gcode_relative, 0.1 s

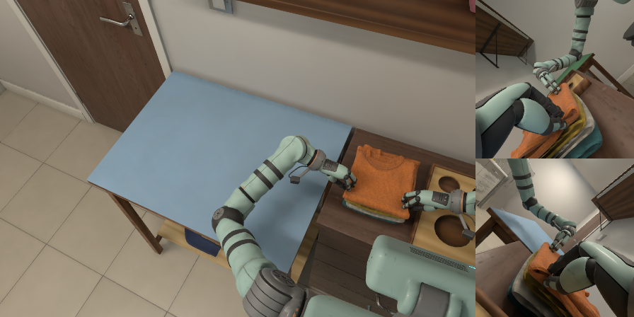R 521 -12 86, 0 49 -87, 0 87 49, 1, tips 12 32 105, 18 45 106, 3 46 107. L 522 161 87, 0 -50 -87, 0 87 -50, 0, tips 12 -31 105, 18 -43 106, 4 -44 106. Base. Camera -82 149 1125, 47 29 -83, 40 -91 -10

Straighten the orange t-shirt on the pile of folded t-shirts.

T1 G91 G1 X-1.8 Y0.0 Z-0.5 A0.0 B0.0 C0.0 S0.5
T2 G91 G1 X-2.0 Y0.2 Z-0.6
